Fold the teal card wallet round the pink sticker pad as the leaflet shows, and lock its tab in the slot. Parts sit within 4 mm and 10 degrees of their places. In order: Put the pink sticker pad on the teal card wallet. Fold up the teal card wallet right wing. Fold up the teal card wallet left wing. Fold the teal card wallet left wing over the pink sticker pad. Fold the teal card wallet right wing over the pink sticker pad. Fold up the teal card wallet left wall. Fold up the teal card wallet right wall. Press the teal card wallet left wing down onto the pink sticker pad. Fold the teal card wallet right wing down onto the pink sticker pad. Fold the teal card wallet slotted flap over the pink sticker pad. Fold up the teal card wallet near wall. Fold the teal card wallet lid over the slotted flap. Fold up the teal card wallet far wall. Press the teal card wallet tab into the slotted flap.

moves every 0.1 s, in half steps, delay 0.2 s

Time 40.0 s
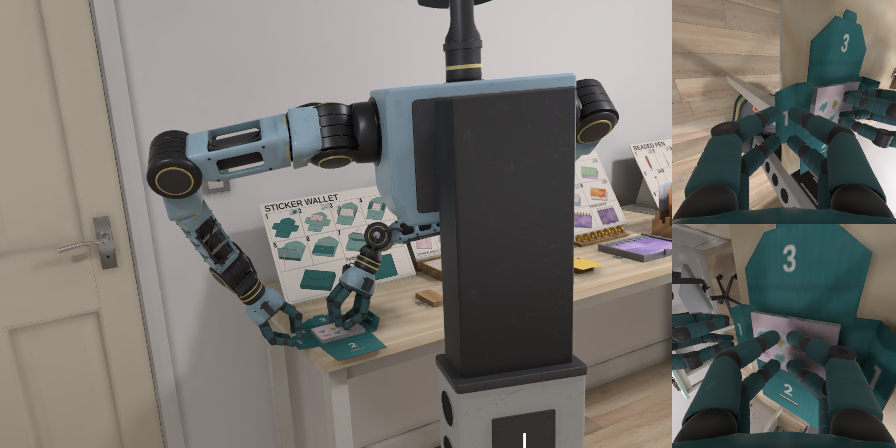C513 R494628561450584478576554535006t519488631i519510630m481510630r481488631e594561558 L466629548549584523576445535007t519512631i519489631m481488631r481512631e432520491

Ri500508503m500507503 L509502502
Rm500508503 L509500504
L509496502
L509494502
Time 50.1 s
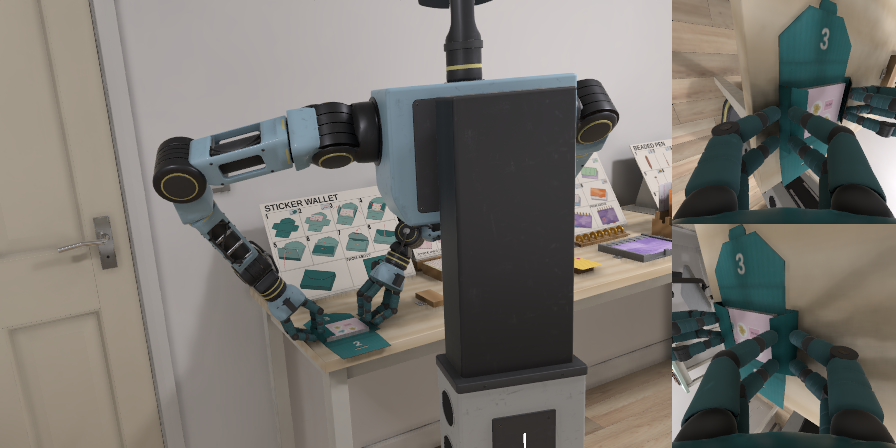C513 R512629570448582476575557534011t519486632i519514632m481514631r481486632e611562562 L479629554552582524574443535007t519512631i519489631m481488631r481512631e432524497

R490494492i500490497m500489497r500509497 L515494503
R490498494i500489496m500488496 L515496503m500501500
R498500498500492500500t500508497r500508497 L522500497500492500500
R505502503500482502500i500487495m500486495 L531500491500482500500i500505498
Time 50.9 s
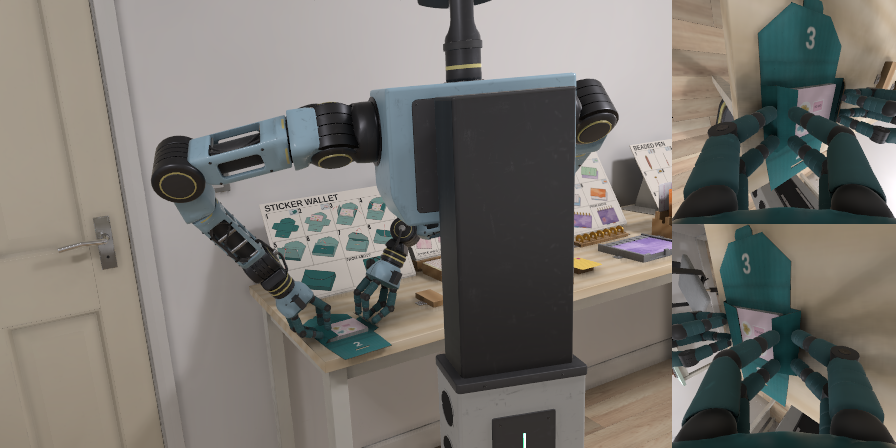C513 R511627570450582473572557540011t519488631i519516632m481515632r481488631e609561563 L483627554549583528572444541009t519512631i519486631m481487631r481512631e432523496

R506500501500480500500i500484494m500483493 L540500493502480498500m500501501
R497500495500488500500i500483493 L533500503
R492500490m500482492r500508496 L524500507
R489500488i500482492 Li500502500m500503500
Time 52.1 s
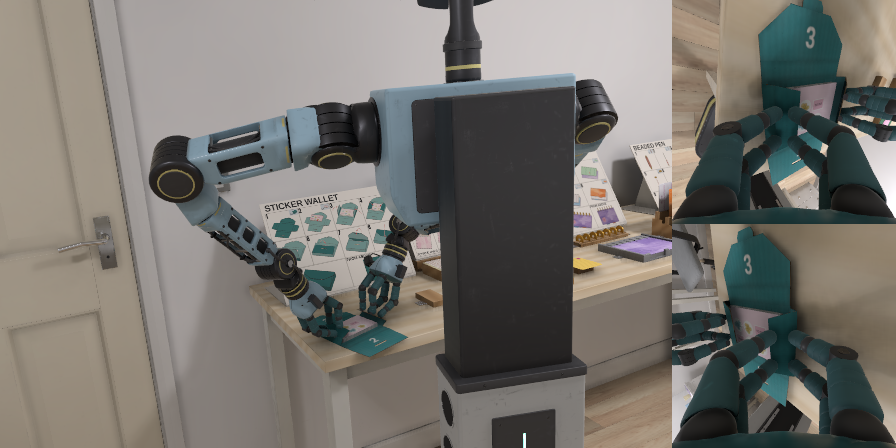C513 R515625573456582464564557552011t519485632i519512631m481512631r481485632e608559565 L488625550544582536564443552005t519512631i519491631m481491631r481512631e432522492

Rt500513495i500485493m500485493r500517493 Lm500496500
Rt500512495
Ri500485494m500485494
Rt500511496m500486494r500515494 L503498497
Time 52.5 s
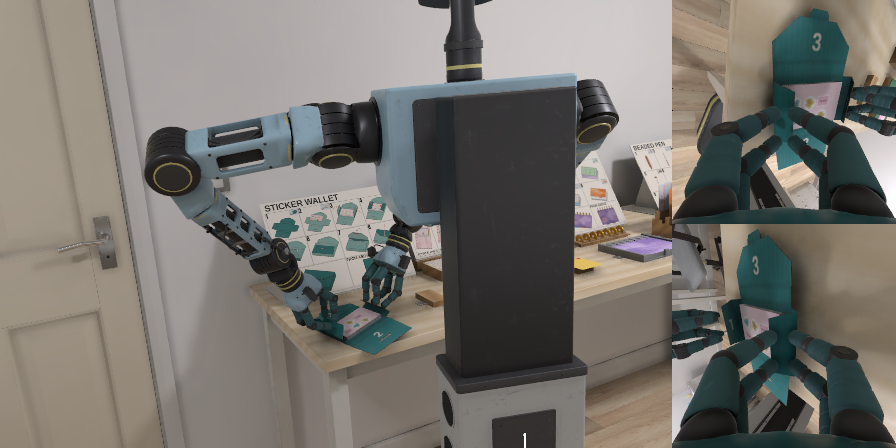C513 R517620574456582464564557552011t519485632i519513631m481513631r481485631e611557566 L486621549545582536563443552007t519512631i519489631m481490631r481512631e432519487

R504502499
R504510499
R504518501
R504522499t500510496i500486494r500514494
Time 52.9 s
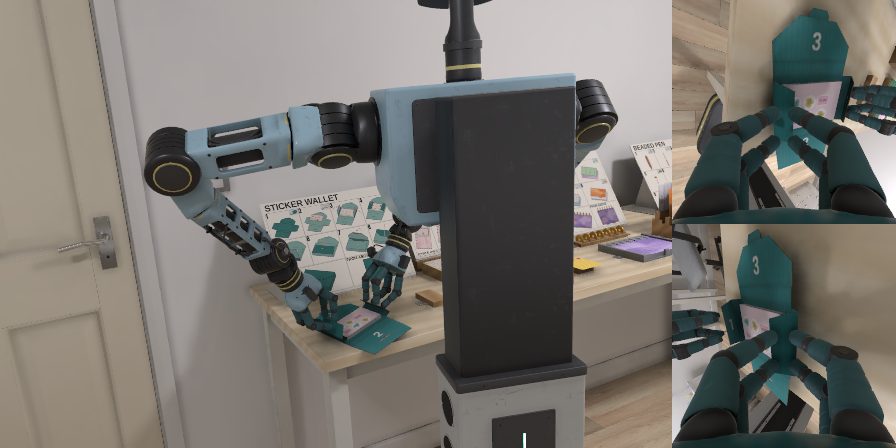C513 R517621574456582464564557552011t519486631i519513632m481513632r481486631e611557566 L486621549545582536563443552007t519512631i519488631m481488631r481512631e432519487

R504522499
R504520499m500486494
R504516499
R504512499
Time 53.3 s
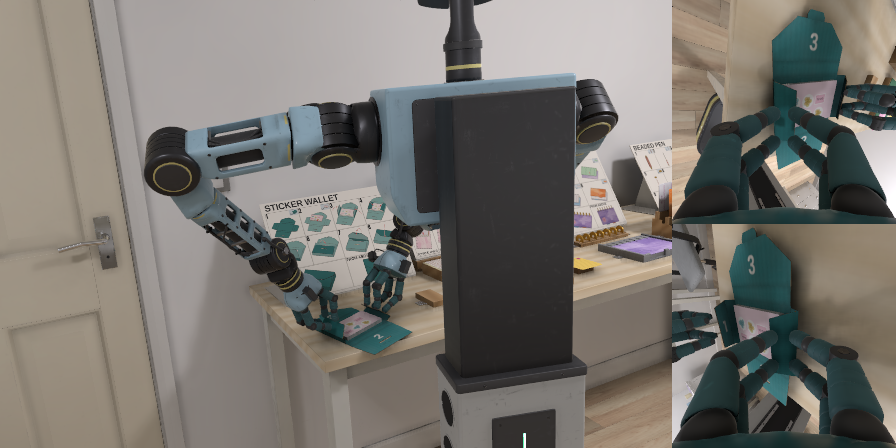C513 R518624574456582464564557552011t519486631i519513632m481513632r481486631e610558565 L486621549545582536563443552007t519512631i519488631m481488631r481512631e432519487

hold
hold
hold
hold
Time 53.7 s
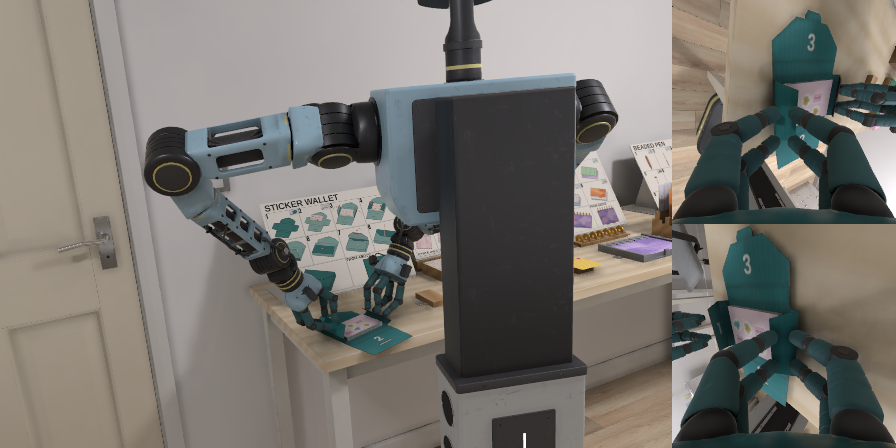C513 R518626574456582464564557552011t519486631i519513632m481513632r481486631e609559565 L486621549545582536563443552007t519512631i519488631m481488631r481512631e432519487

Rt500508497i500489495m500489495r500511495
Rt500502499i500496498m500496498r500504498
Rt500497499i500503499m500503499r500498499
Rt500496500i500504500m500504500r500496500
Ri500505500m500505500
Ri500503500m500503500
Ri500501500m500501500
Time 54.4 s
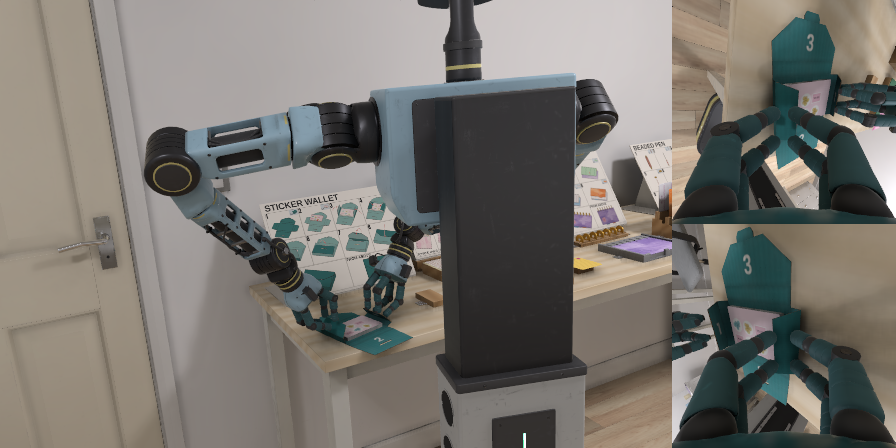C513 R518627574456582464564557552015t519484631i519515631m481515631r481485630e609559565 L486621549545582536563443552007t519512631i519488631m481488631r481512631e432519487

hold
R504492499
R507484503
R509476504
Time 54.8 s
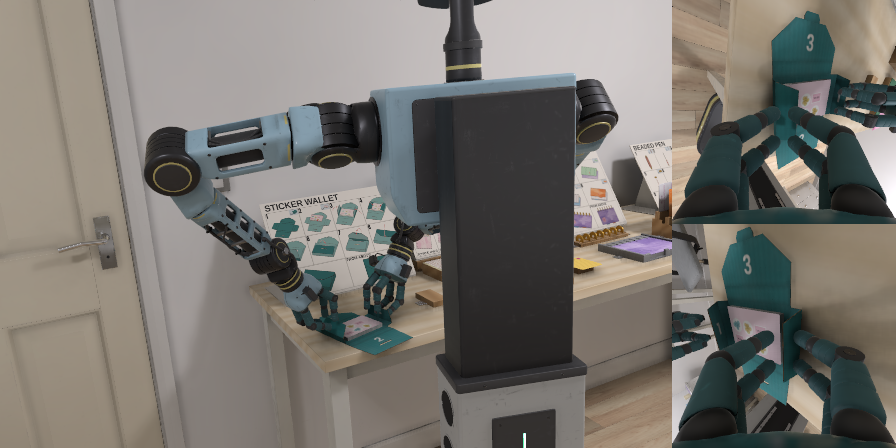C513 R518627574456582464564557552019t519482631i519518631m481518631r481482631e609559565 L486621549545582536563443552007t519512631i519488631m481488631r481512631e432519487

R510472506502500498500
R509470504503500497500e510494506
R509470504503500495500
R507476503
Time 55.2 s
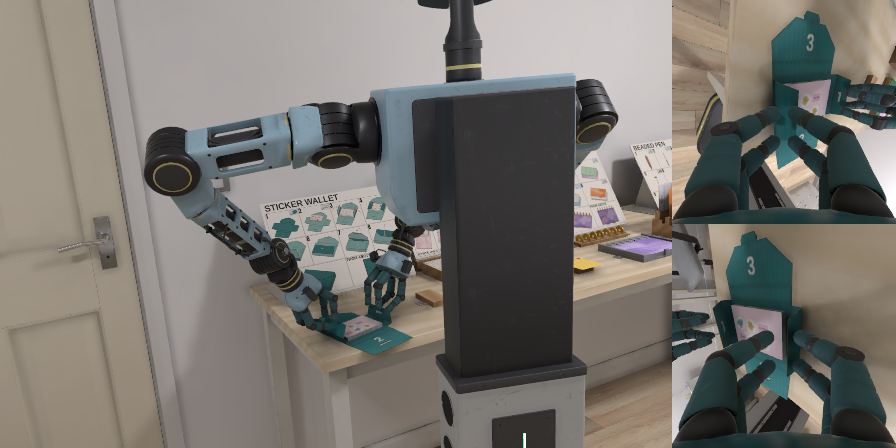C513 R519623575456582464564557552019t519482631i519518631m481518631r481482631e611558566 L486621549545582536563443552007t519512631i519488631m481488631r481512631e432519487

R504486501502500498500
hold
hold
hold
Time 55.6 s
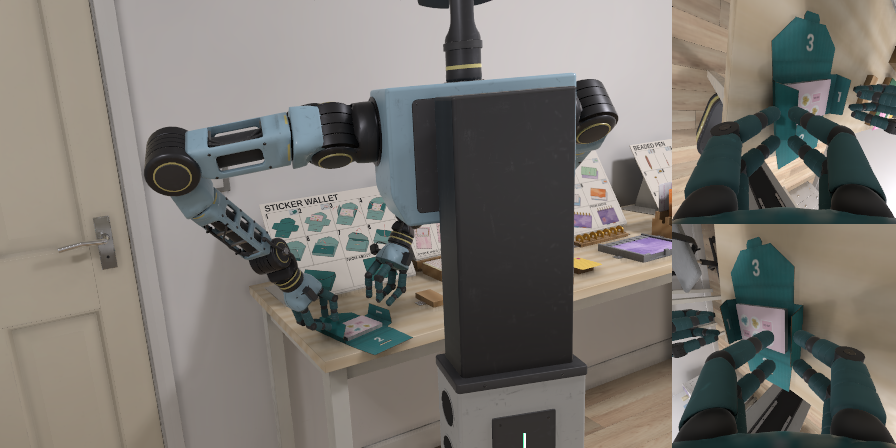C513 R520619576458584466565555553019t519482631i519518631m481518631r481482631e612557567 L486621549545582536563443552007t519512631i519488631m481488631r481512631e432519487

R514506509t500505500i500495500m500495500r500504500 L499506496498500502500
R527514519 L497514495
R531524522t500505500i500495500m500495500r500505500 L494522491497500505500
R526528517t500505500i500495500m500495500r500505500 L494528491497500505500
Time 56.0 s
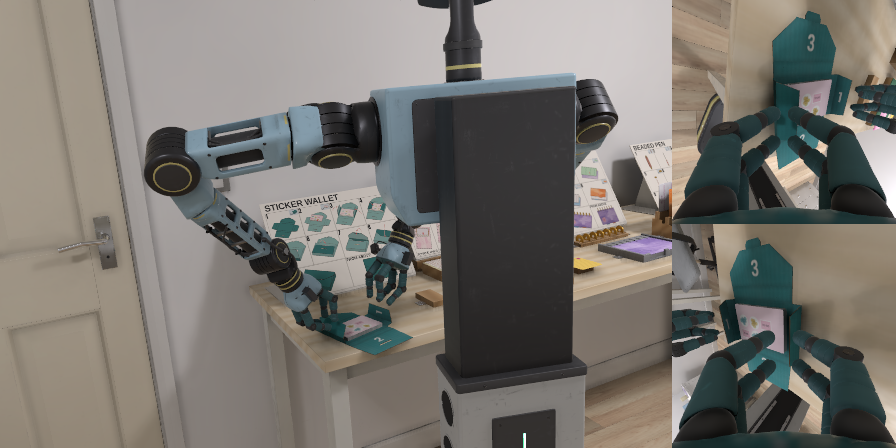C513 R521620577458584466566554553015t519484631i519516631m481516631r481484631e613556567 L486621549544582536564443552007t519512631i519488631m481488631r481512631e432519487

R517530511t500505500i500495500m500495500r500504500 L494530491497500505500
R509528504t500505500i500495500m500495500r500505500 L497528495497500505500
R504520501t500505500i500495500m500495500r500505500
Rt500504500i500495500m500495500r500505500
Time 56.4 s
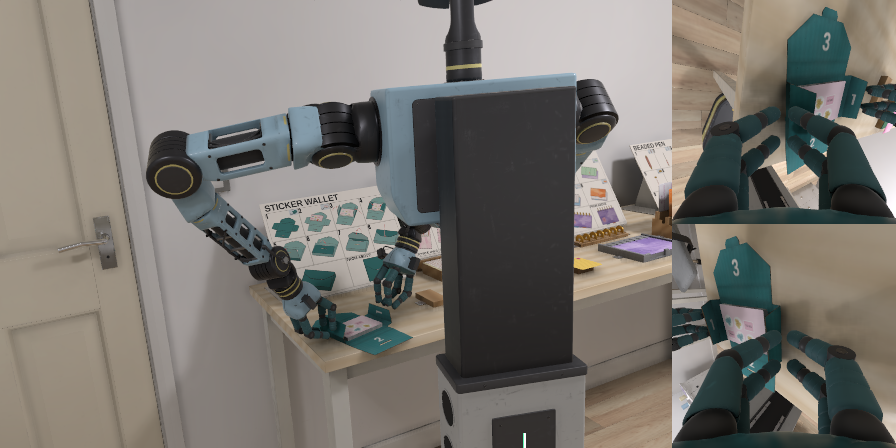C513 R524625580458584466565554553003t519491631i519510631m481510631r481489631e614557566 L485626547543584534565445553007t519512631i519488631m481488631r481512631e432520490

Rt500503500r500505500
Rt500507497i500489496m500490496r500510496
Rt500505498i500493497m500494497r500506497
hold
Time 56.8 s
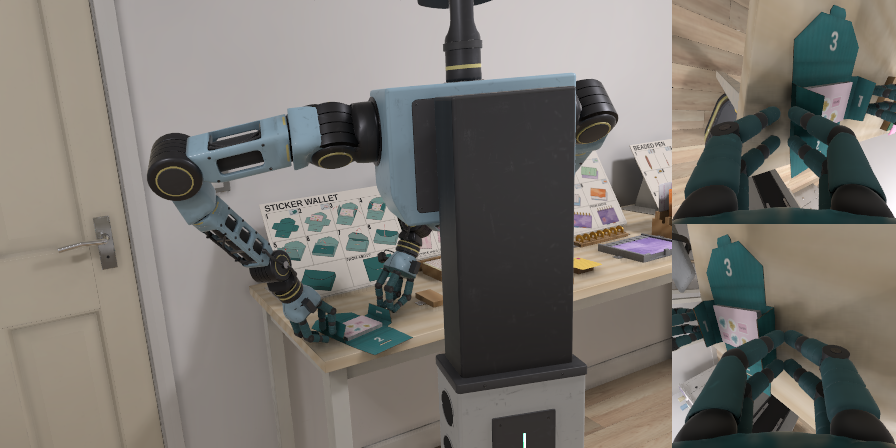C513 R525627580458584466565554553000t519494632i519507632m481506632r481494631e613558566 L485627547542584534566447553007t519512631i519488631m481488631r481512631e432521491

Rr500505498
R502502498t500503498i500495497m500496498r500504498 L504502499
R499508496t500499499i500499498m500500499r500500499 L506506501
R497512495t500495500i500504500m500504500r500496500 L509508502
R492512492498500502500t500494500i500505500m500505500r500495500 L509506502
R490510490497500505500 L511504506502498498500
R487506487497500505500t500498500r500498500 L514502509503498495500
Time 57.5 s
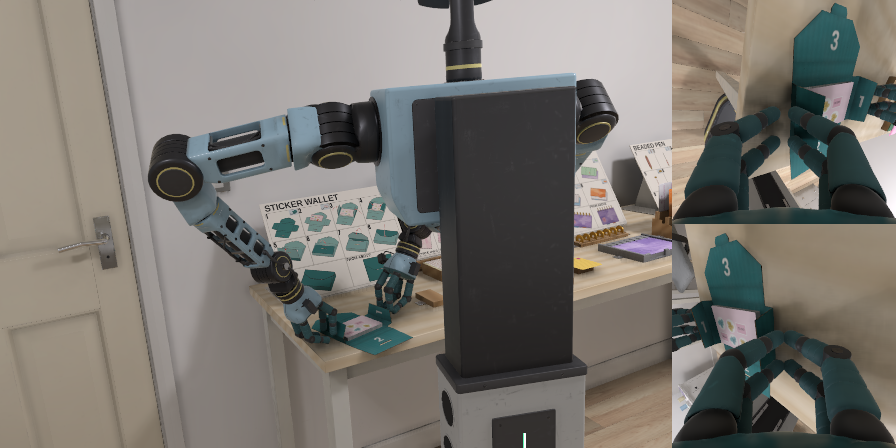C513 R524628580458584466565554553000t519492631i519508631m481507631r481492631e613558565 L485628548542584534566447553007t519512631i519488631m481488631r481512631e432522492

R486502485495500507500i500501500 L519500510505500495500
R486502485495500507500 L519498512505500495500
R486502485495500507500i500499500 L519496512
R487500487497500505500t500501500 L517492513
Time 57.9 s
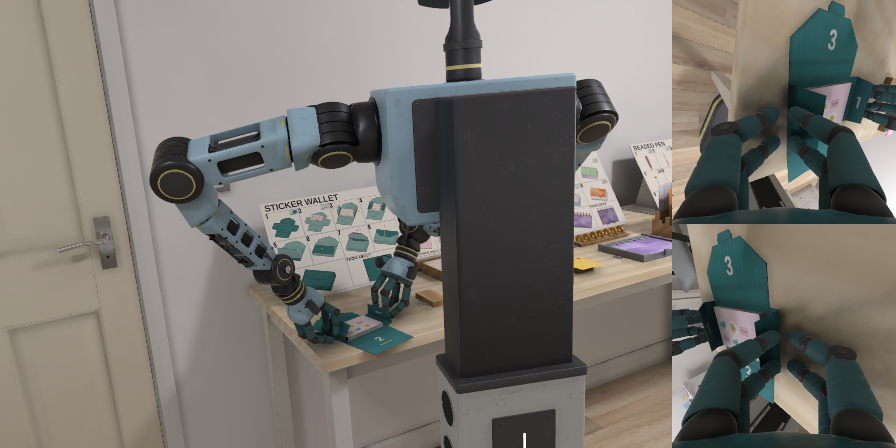C513 R522629578456582464564557552007t519489631i519512631m481511631r481489631e611560564 L487629549543583535564444553007t519512631i519488631m481488631r481512631e432523494

R489500488 L516490509
R492500490 L514492507
R492498492t500499500 L514494507
R494494493 L511498506
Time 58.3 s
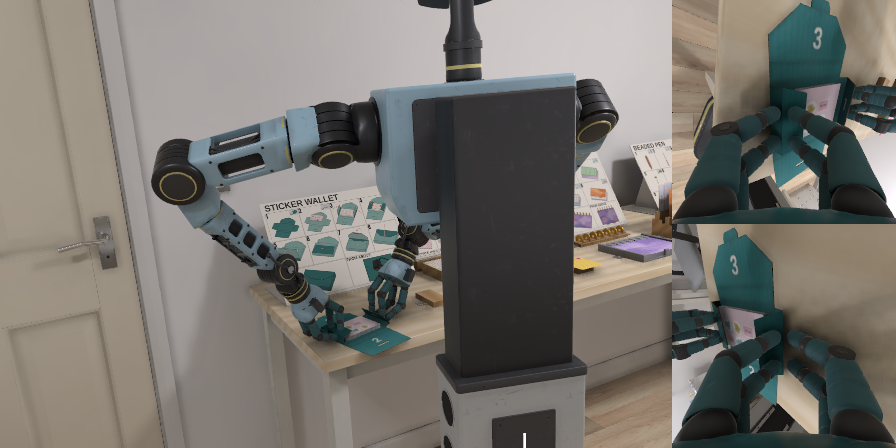C513 R519630576453580462562560550005t519490631i519511631m481511631r481489631e609560563 L489628551544582536563443552007t519512631i519488631m481488631r481512631e432524495

R497490495
R499488494t500499501 L506500501
R497486495 Li500501500
R496486493 Lm500501500
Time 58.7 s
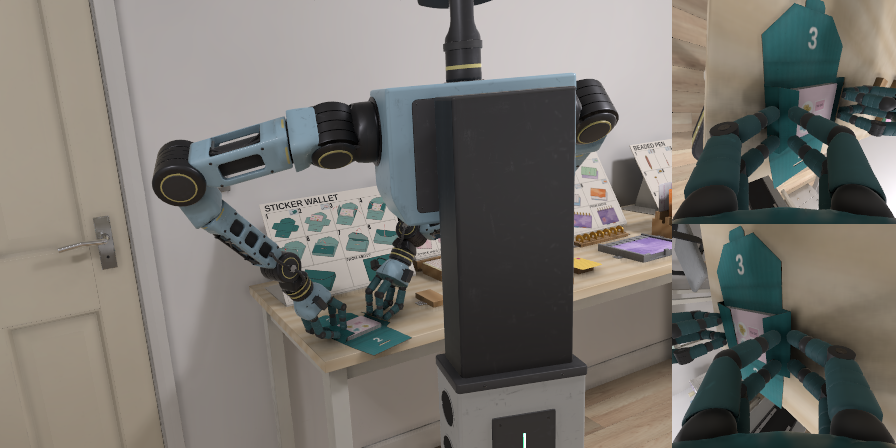C513 R518629575453580462562560550006t519489631i519511631m481511631r481489631e609560563 L491628553544582536563443552008t519512631i519488631m481488631r481512631e432525496

R494488493
R494492491m500499500
R496494493502500500500 L499498496i500501500
R504498499503500497500i500499499 L494498491498500502500
